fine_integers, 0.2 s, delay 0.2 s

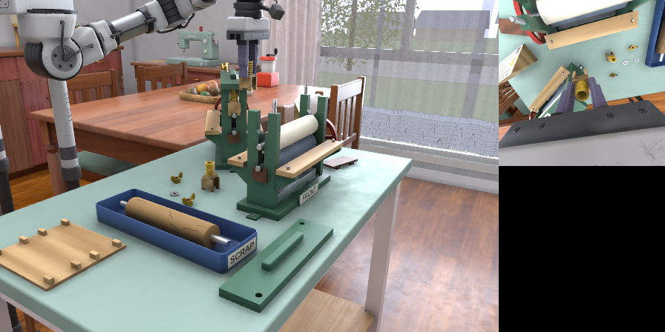R 706 78 1114, 0 0 -100, -29 -96 1, 27. Base. Camera 965 -887 1229, -24 91 -33, 97 26 1
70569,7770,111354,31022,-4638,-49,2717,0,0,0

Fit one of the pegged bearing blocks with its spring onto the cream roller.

78699,10352,117160,31050,-4634,22,0,-4,-1,0
